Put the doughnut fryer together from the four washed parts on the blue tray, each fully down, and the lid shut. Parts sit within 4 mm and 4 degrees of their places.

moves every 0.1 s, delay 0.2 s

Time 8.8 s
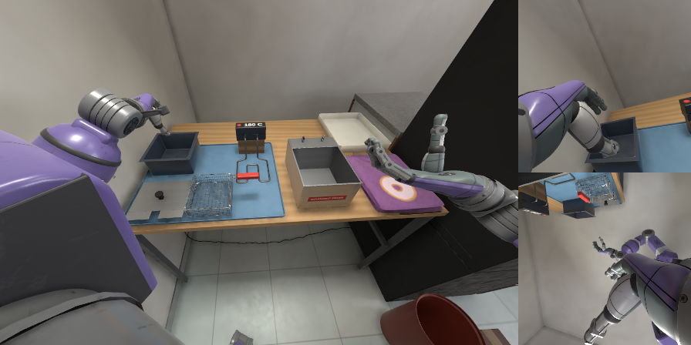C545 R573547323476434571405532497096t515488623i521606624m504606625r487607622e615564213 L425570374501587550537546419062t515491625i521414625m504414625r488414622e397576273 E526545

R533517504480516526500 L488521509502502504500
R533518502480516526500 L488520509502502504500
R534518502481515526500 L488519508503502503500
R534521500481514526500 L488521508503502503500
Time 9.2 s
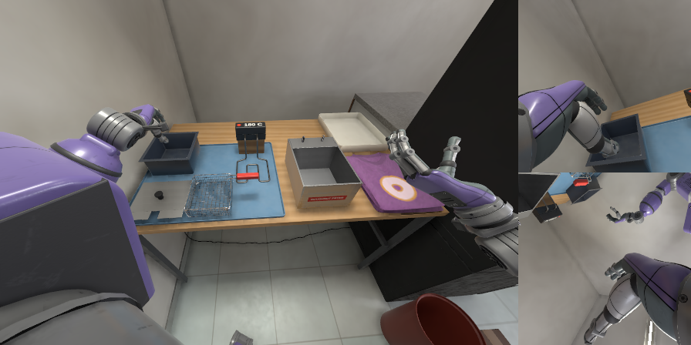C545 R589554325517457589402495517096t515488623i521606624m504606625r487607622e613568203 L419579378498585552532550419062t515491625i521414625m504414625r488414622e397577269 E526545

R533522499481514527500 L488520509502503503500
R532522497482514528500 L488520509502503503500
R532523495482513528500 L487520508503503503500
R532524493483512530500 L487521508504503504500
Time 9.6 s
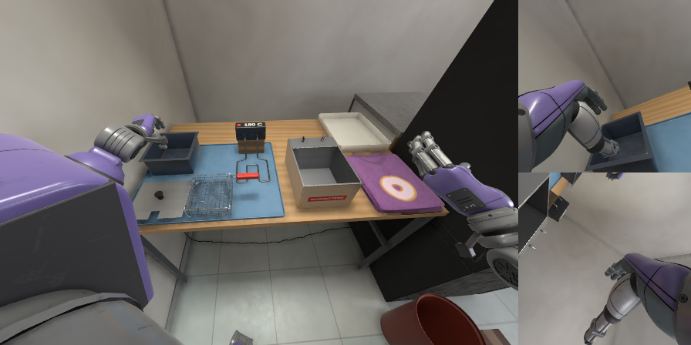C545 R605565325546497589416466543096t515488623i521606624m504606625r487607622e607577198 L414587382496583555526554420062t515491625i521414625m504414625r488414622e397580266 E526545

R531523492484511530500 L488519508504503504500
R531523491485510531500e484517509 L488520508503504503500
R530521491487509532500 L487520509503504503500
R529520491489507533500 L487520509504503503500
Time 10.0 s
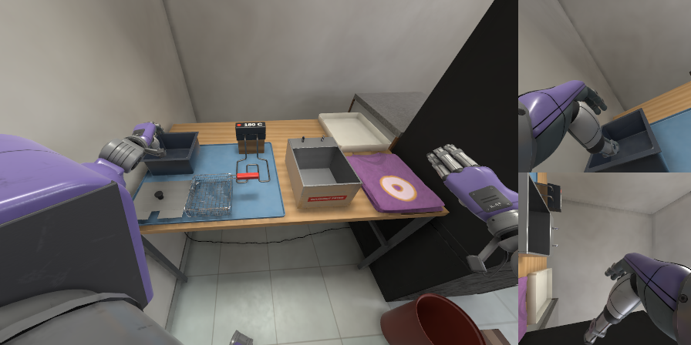C545 R619577322551542575445448566096t515488623i521606624m504606625r487607622e598587199 L408596386494580560519560422062t515491625i521414625m504414625r488414622e399581265 E526545

R529518490491505534500e507494505 L487521509504504502500
R528514489495503534500e506495506 L488519508504504502500
R526512489498501534500e505496507 L488518508504504503500
R524507491501500530500 L489518507504503503500
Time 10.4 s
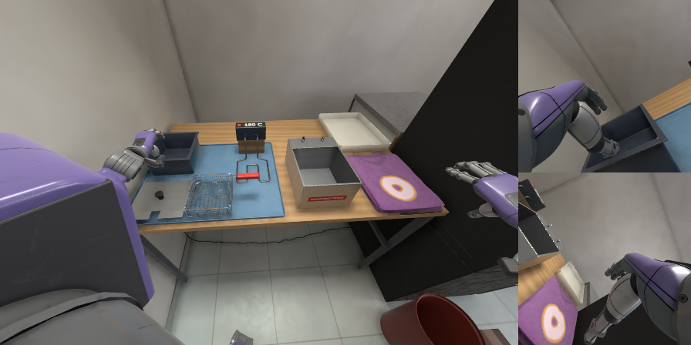C545 R631587317527573563481440578096t515488623i521606624m504606625r487607622e600585202 L402605390495576564512564424062t515491625i521414625m504414625r488414622e400583266 E526545

R521504493503499525500 L490514506504503502500
R515501495504499519500 L493511504502502501500
R509500496503499512500 L495507503501501501500
R504500498502499505500
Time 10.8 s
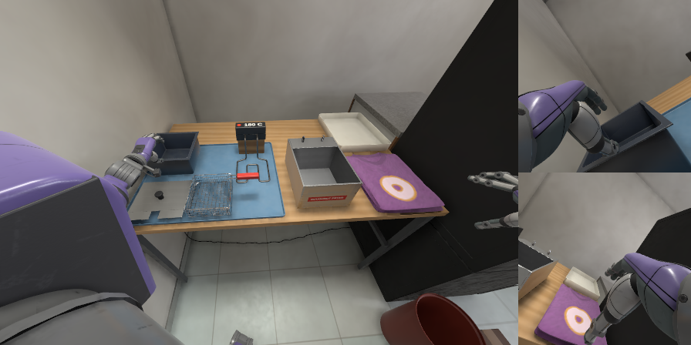C545 R639590313493576564507436577096t515488623i521606624m504606625r487607622e601584206 L398612393496573569505569428062t515491625i521414625m504414625r488414622e402584269 E526545

hold
L500500500
hold
Lt500498500i500504500m500503500r500503500
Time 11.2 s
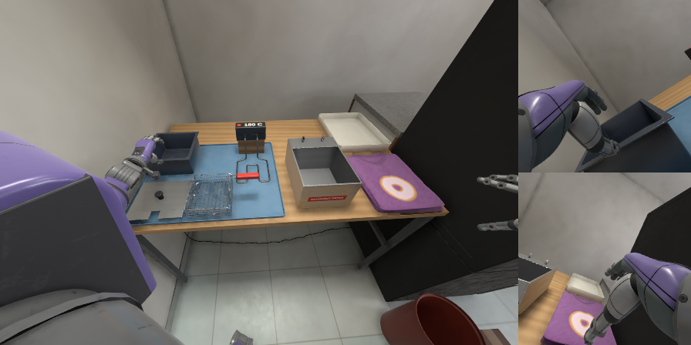C545 R641590312487574566511435575096t515488623i521606624m504606625r487607622e601585207 L397613393495572569505569428062t515491625i521414625m504414625r488414622e403584270 E526545

L500503501t500496500i500506500m500505500r500505500
L501508501m500505500r500505500
L501514502t500496500i500505500m500505500r500505500
L500519503t500496500i500505500m500505500r500505500
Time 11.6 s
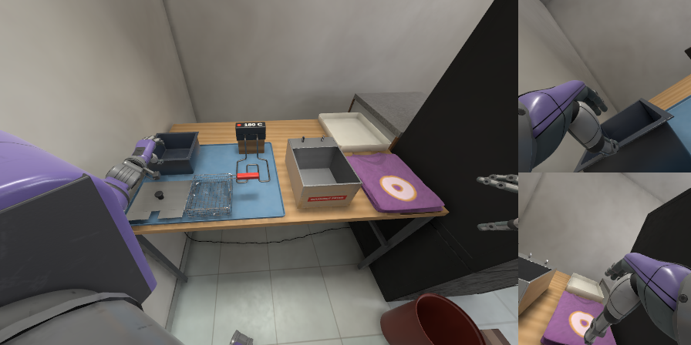C545 R641590312487574566511435575096t515488623i521606624m504606625r487607622e601585207 L397615394496572569505569428054t515488625i521420625m504418625r488418622e403585270 E526545

L500521504t500496500i500505500m500505500r500505500
L501522505t500496500i500505500m500505500r500505500
L500518505t500496500i500505500m500505500r500505500
L500513505t500496500i500504500m500505500r500505500
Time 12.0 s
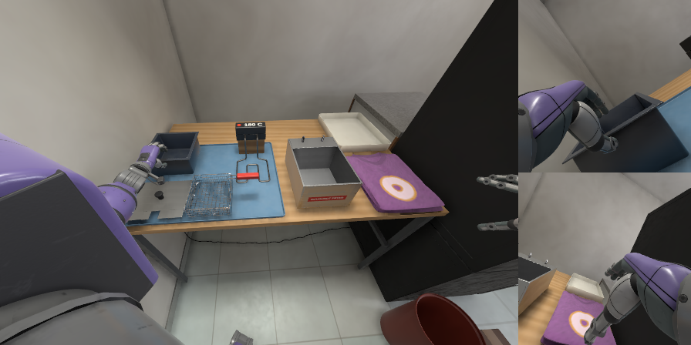C545 R641590312487574566511435575096t515488623i521606624m504606625r487607622e601585207 L397624395496572569505569428044t515484625i521425625m504424625r488424622e408588274 E526545

L500509504t500496500i500504500m500505500r500505500
L500505502t500495500i500504500m500505500r500505500
L500502501t500495500i500504500m500505500r500505500
Lt500495500i500504500m500505500r500505500
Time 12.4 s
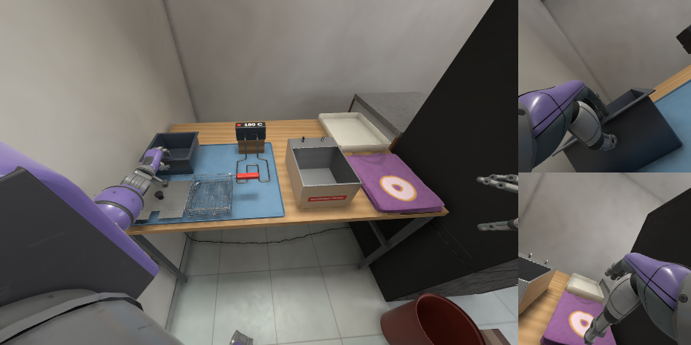C545 R641590312487574566511435575096t515488623i521606624m504606625r487607622e601585207 L397628397495572569505569428034t515479625i521431625m504431625r488430622e411589277 E526545

L500500500t500495500i500504500m500505500r500505500
Lt500495500i500504500m500505500r500505500
Lt499494500i500504500m500505500r500505500
Lt499494500i500504500m500505500r500505500
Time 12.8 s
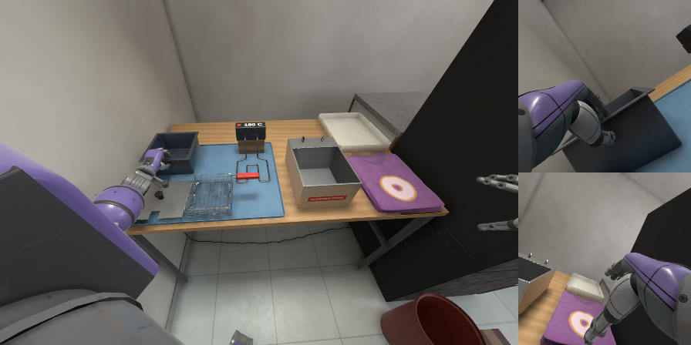C545 R641590312487574566511435575096t515488623i521606624m504606625r487607622e601585207 L397628397495572569505569428022t516473625i521435625m504437625r488436622e411589277 E526545

Lt500495500i500504500m500505500r500505500
Lt500494500i500504500m500505500r500505500
Lt500494500i500505500m500505500r500505500
Lt500499500i500505500m500506500r500503500
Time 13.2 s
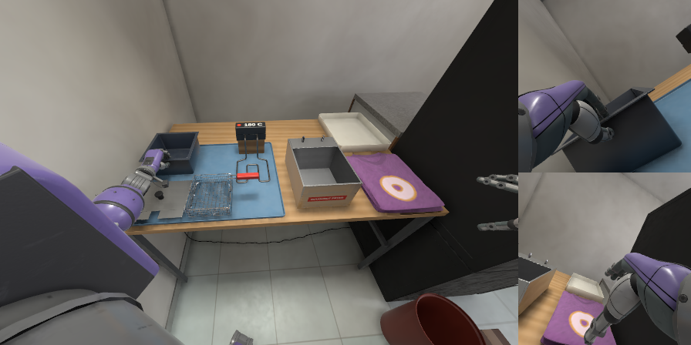C545 R641590312487574566511435575096t515488623i521606624m504606625r487607622e601585207 L397628397495572569505569428011t515467625i521440625m504443626r488442622e411589277 E526545

Lt500500499i500505500m500505500r500500499
Lt500495499i500501500m500501499r500502499
Lt502478493i499508497m500504497r500503499
Lt504464484i499516492m500508495r501505498
Lt506457476i499523488m501512493r501507497
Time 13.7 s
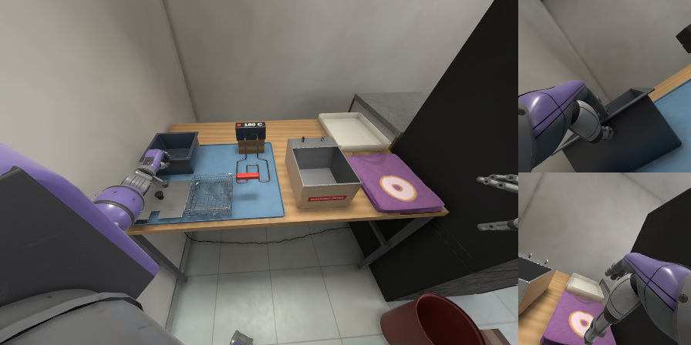C545 R641590312487574566511435575096t515488623i521606624m504606625r487607622e601585207 L397628397496572569505569428006t515467625i521444626m504447626r487443622e411589277 E526545

L500499501501500500500t506460477m501513492r501508496
Lt506461478m501514492
Li499523488
hold
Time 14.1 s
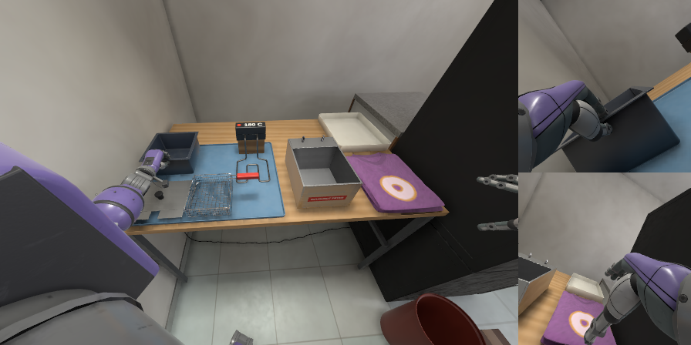C545 R641590312487574566511435575096t515488623i521606624m504606625r487607622e601585207 L398629397496573568504569427000t515461624i520445625m504446625r487444622e411588277 E526545

hold
L500498499
L500497499
Lr501505498
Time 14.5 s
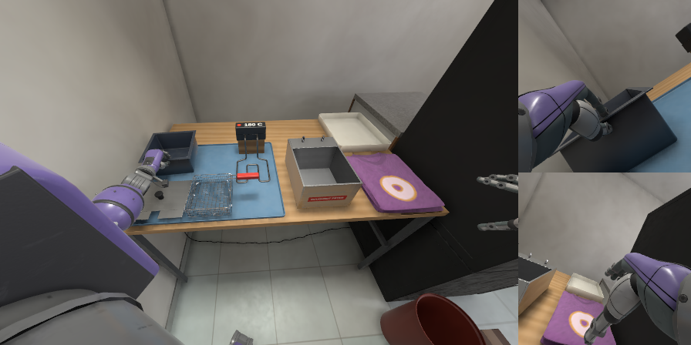C545 R641590312487574566511435575096t515488623i521606624m504606625r487607622e601585207 L397629397496573568505568427000t515461624i522445625m501448625r487445621e411588277 E526545

hold
hold
L500495500
L501492500
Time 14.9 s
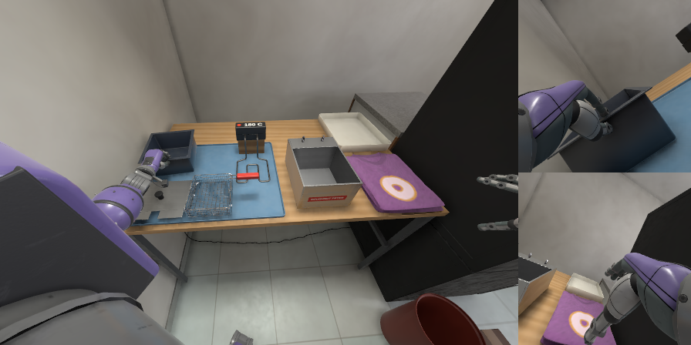C545 R641590312487574566511435575096t515488623i521606624m504606625r487607622e601585207 L397628397496573568505568427000t516461624i522445625m501448625r487446621e410588277 E526545

L503488499
L506484497t504462478m504513492
L512477495
L518472494503501501500
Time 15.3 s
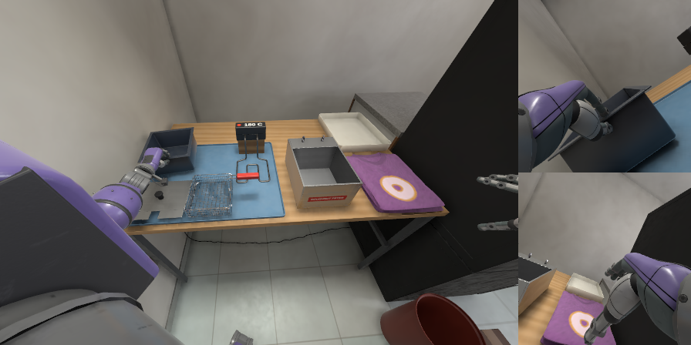C545 R641590312487574566511435575096t515488623i521606624m504606625r487607622e601585207 L398625397496573568505568427000t516461624i522445625m501448625r487446621e409588275 E526545

L525469493
L530466491
L537463489
L541463489501501501500t503462479i498524488m504514492r501504499e500502493
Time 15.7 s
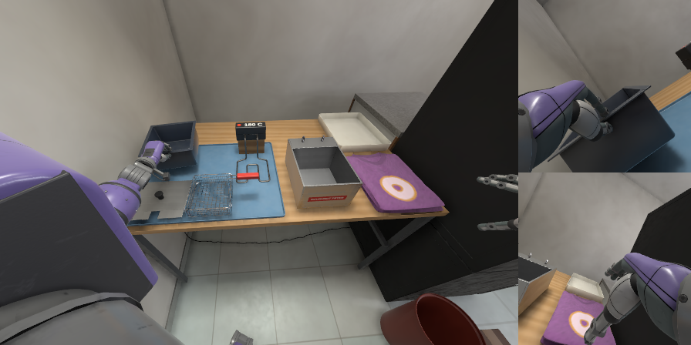C545 R641590312487574566511435575096t515488623i521606624m504606625r487607622e601585207 L407613394496572569504569428000t516461624i522445625m501448625r487446621e407589269 E526545

L543463489e500501497
L543463488e505504500
L543464488502501500500e508506504
L544463488e510506508
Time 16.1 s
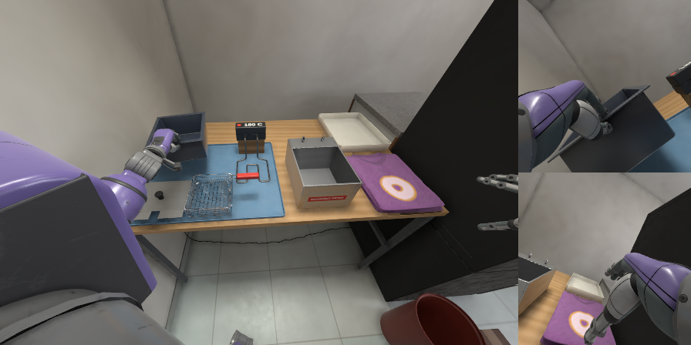C545 R641590312487574566511435575096t515488623i521606624m504606625r487607622e601585207 L425598389496573568503568427000t516461624i520445625m503448625r488447621e408589267 E526545

L545468488e514507511
L547471487502502501500t501463479m502513492e518508514
L549477487
L550484486
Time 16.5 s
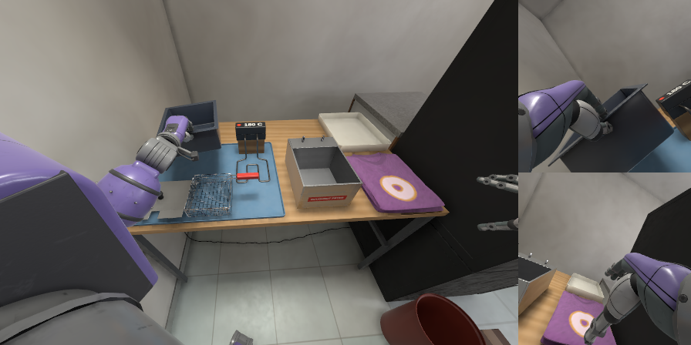C545 R641589312487574566511435575096t515488623i521606624m504606625r487607622e601585207 L444584384496573568503568427000t516461624i520444625m503448625r488447621e413592272 E526545

L551488486501501500500m504515490
L553492486e533511514
L554495486
L554497485502502501500i500525487m502513491r500503499
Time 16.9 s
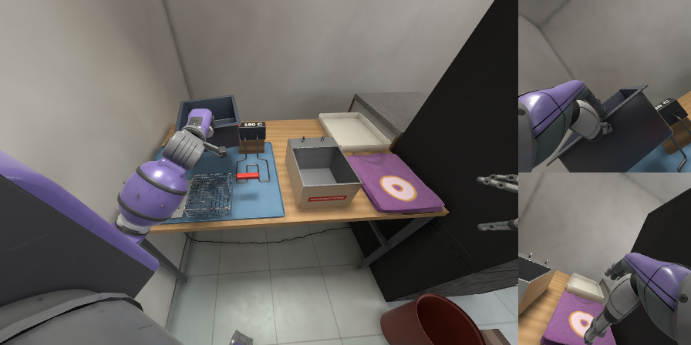C545 R641589312487574566511435575096t515488623i521606624m504606625r487607622e601584207 L466577378497573568502568427000t515460624i519445625m503449625r488447621e427597279 E526545

L554497485
L555497484
L554497485501501500500e542504505
L554498485e539500506
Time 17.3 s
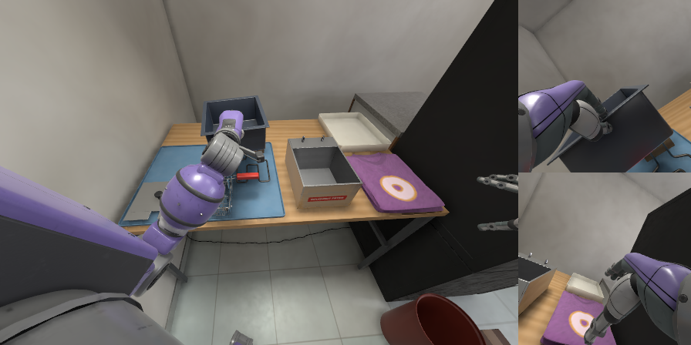C545 R641589312487574566511435575096t515488623i521606624m504606625r487607622e601584207 L490576372498573568500568427000t515460624i520445625m503448625r488447621e446602282 E526545

L555498485502502501500e531494513
L555497485t501464480m503515491r500504498e524488522
L553497486e522483527
L555499485501501500500e525480527
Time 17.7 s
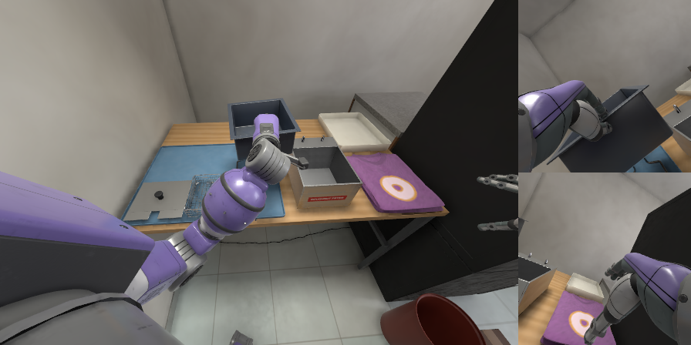C545 R641590312487574566511435575096t515488623i521606624m504606625r487607622e601585207 L514576365498573568498568427000t515460623i520445625m502448625r488447621e460600288 E526545

L554499485e530479524
L554499485501502500500e536483512
L551503486e539489499
L549506486e539491492
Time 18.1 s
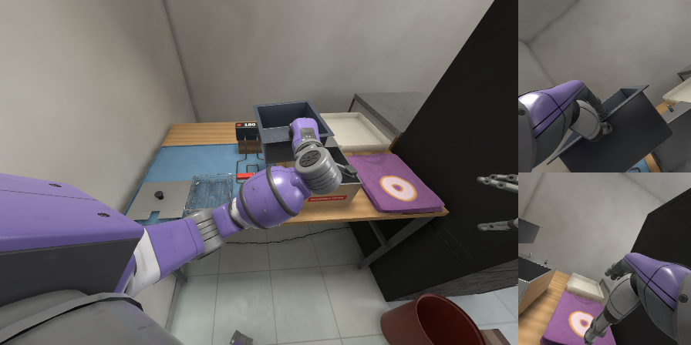C545 R641590312487574566511435575096t515488623i521606624m504606625r487607622e601585207 L538576359499573568498568427000t515460624i520445625m503448625r487447621e474592297 E526545

L544510487501501501500e533490494
L538510489e525486501
L530511491e518486505
L523512493501501500500e513489505
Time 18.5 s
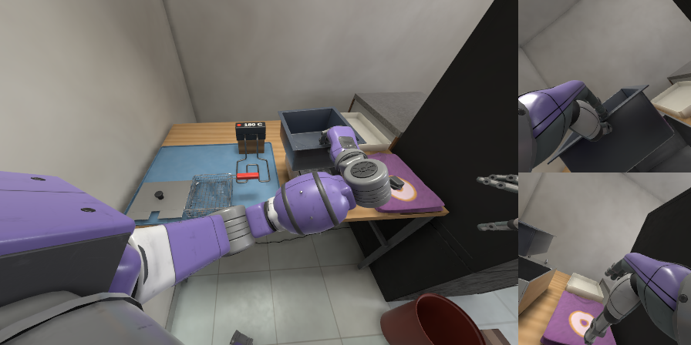C545 R641590312487574566511435575096t515488623i521606624m504606625r487607622e601585207 L559579354499574567497567426000t515460624i520445625m503448625r487447621e489587295 E526545

L515510495e508492503
L509507497t500464480e504495502
L504503499e501497501
hold
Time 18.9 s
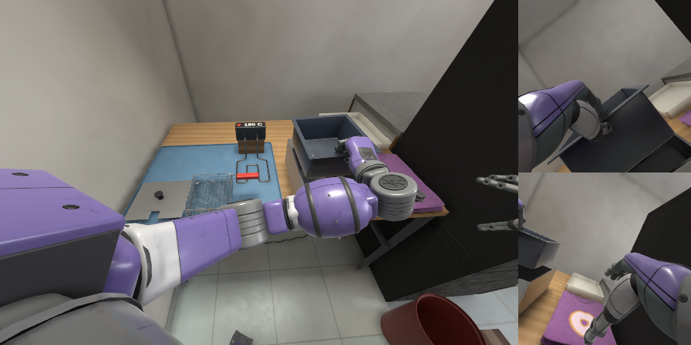C545 R641590312487574566511435575096t515488623i521606624m504606625r487607622e601584207 L568584351499574567496567426000t515460624i520445625m503448625r487447621e493583296 E526545

hold
hold
hold
hold
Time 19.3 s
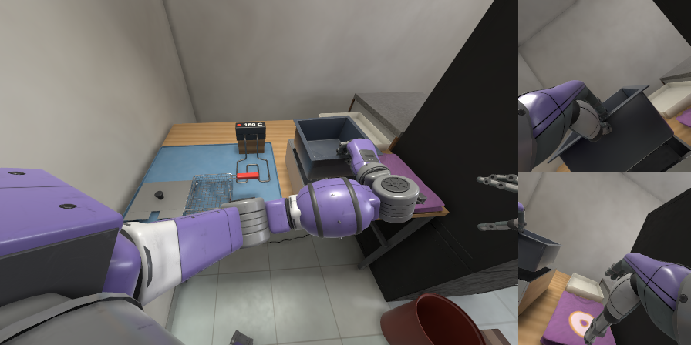C545 R641590312487574566511435575096t515488623i521606624m504606625r487607622e601585207 L569585351500574567496567426000t515460623i520445625m503448625r487447621e493583296 E526545

L500499499
L500500499
hold
hold
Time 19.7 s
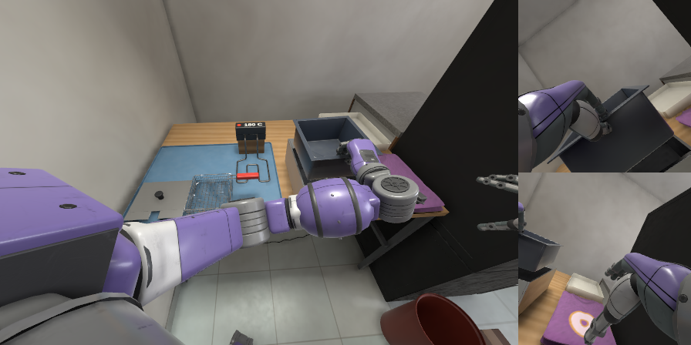C545 R641590312487574566511435575096t515488623i521606624m504606625r487607622e601585207 L568586351500574567496567426000t515460623i520445625m503448625r487447621e493583296 E526545

Lt499464481m502516490
hold
L499500500
L499501499502501500500t499464480m500513492r501504499e497499504
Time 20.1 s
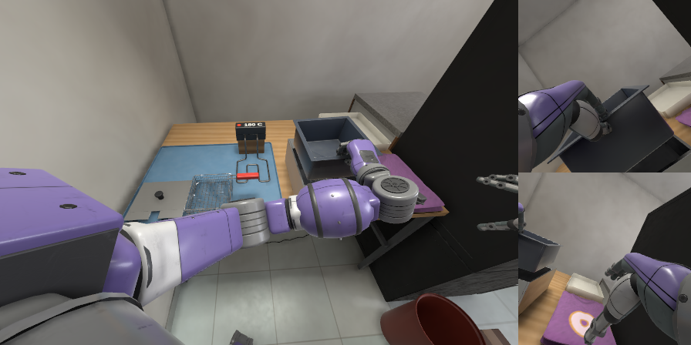C545 R641590312487574566511435575096t515488623i521606624m504606625r487607622e601585207 L569586351500574567496567426000t515461624i520445625m504448625r487447621e493583296 E526545

L499503499e495498507
L499505499502502501500e494498506
L499507499502502501500m501515491r501506498e494501504
L499508499502502500500e494502501
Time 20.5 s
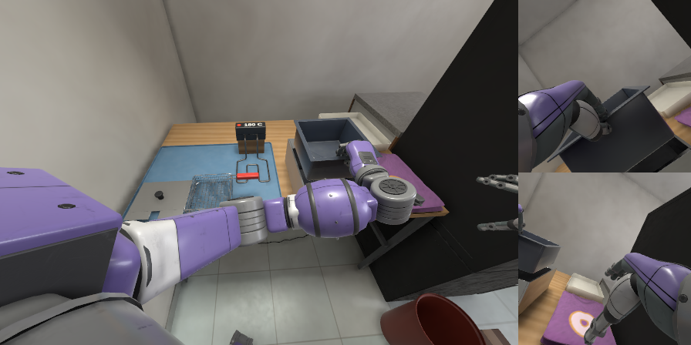C545 R641590312487574566511435575096t515488623i521606624m504606625r487607622e601585207 L568587351500574567495567426000t514460624i520445625m504448625r487446622e492582298 E526545

L498510500e495504499
L499509499e497503498
L500511499t501465481m500514491r502508497
L500511499
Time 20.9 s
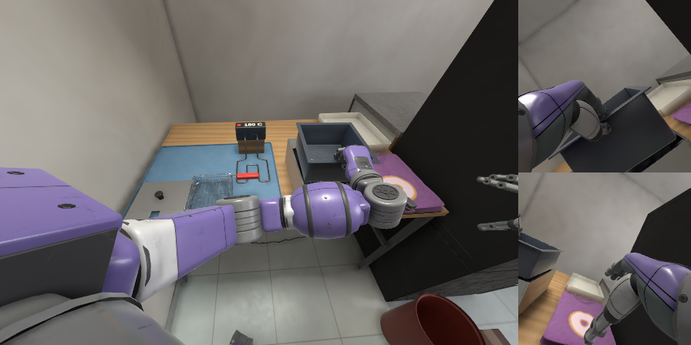C545 R641590312487574566511435575096t515488623i521606624m504606625r487607622e601585207 L568592351502574567493567426000t514460624i520445625m505448625r487446623e490584298 E526545

L500513499
L499514500
L499514502t501469484i499527486m500516490r501510495
Lt508465479i499524488m500513492r501510495
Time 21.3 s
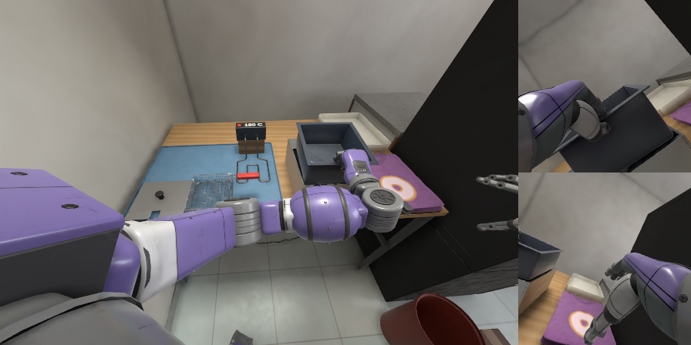C545 R641590313487574566511435575096t515488623i521606624m504606625r487607622e601585208 L568593351503573569494569427000t513458622i520444625m505446626r487446623e490584298 E526545

hold
hold
hold
L500510502
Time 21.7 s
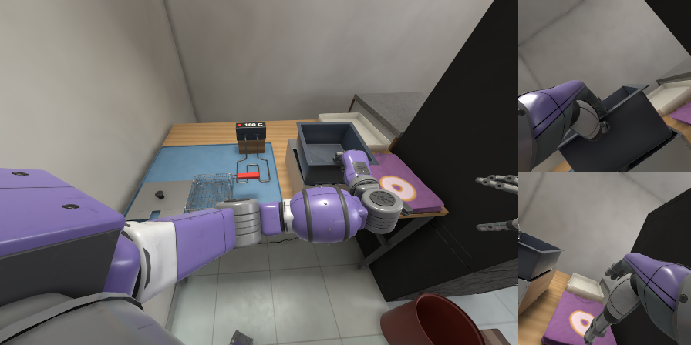C545 R641590313487574566511435575096t515488623i521606624m504606625r487607622e602585208 L568594351503573569494569428000t514456622i522442625m505445626r486445623e490585298 E526545

L500508502
L500505502
L500500502
L500487501i497524489m500513493r502509496
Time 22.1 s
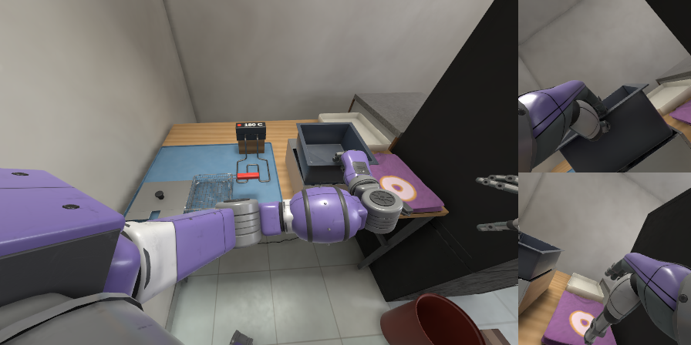C545 R641590312487574566511435575096t515488623i521606624m504606625r487607622e601585207 L568596350502574567493567426000t515456622i522442625m505445626r487446623e489585297 E526545

L500488498
L500492498
L500495499
L500497500
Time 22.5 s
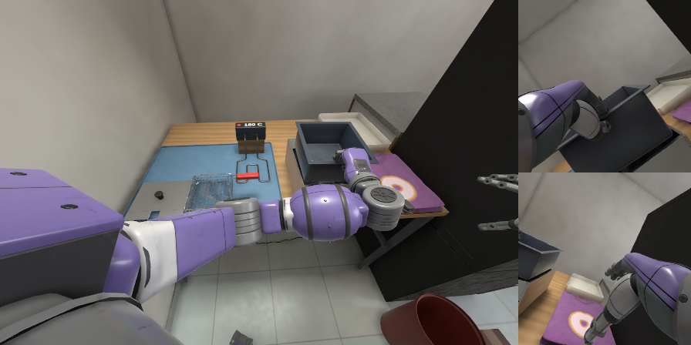C545 R641589312487574566511435575096t515488623i521606624m504606625r487607622e601584207 L568592351502574567493567426000t515457622i523443625m505445626r487445623e490584298 E526545

hold
hold
hold
hold
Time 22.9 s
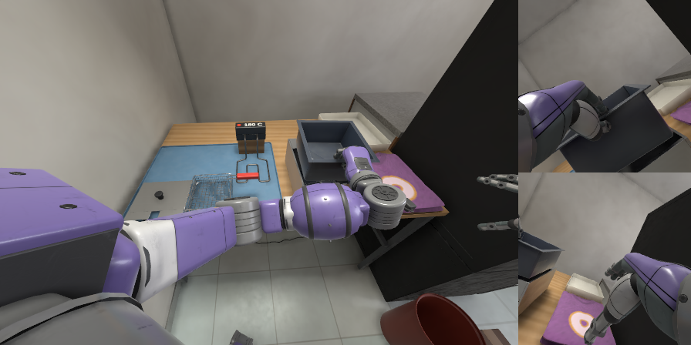C545 R641589312487574566511435575096t515488623i521606624m504606625r487607622e601585207 L568591351502574567493567426000t515457622i523443625m505446626r487445623e490584298 E526545

hold
L500500499
hold
L500500499
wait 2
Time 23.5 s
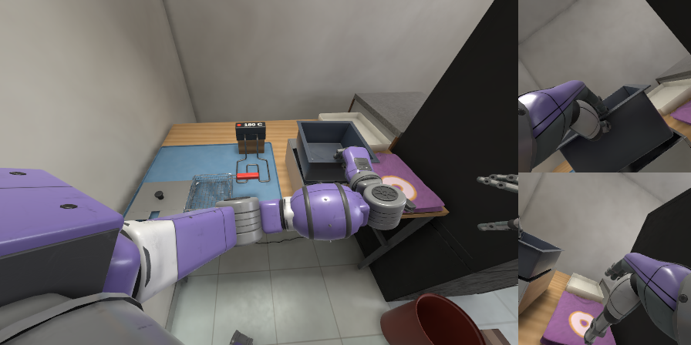C545 R641590312487574566511435575096t515488623i521606624m504606625r487607622e601585207 L568591351502574567493567426000t515457622i523443625m505446626r487445623e490584298 E526545

hold
Le500497504
L500498500501499500500
L500497500500498499500t504466479e502494505
L501497500499498499500e503492506
